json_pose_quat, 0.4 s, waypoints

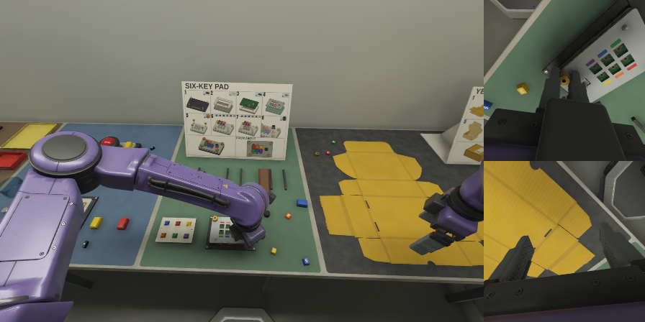R 336 -440 153, 0 0 -100, -77 64 0, 94. L 352 -7 40, 0 0 -100, 82 58 0, 16. Base. Camera 129 2 639, 66 1 -75, 2 -100 0
{"right": {"position": [0.336, -0.440, 0.153], "rotation": [0.001, 0.425, -0.905, -0.002], "gripper": 0.094}, "left": {"position": [0.352, -0.007, 0.040], "rotation": [0.001, 0.460, 0.888, 0.002], "gripper": 0.016}, "base": [0.000, 0.000, 0.000]}

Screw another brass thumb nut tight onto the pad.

{"left": {"position": [0.352, -0.007, 0.039], "rotation": [0.000, 0.138, 0.990, 0.002], "gripper": 0.031}}
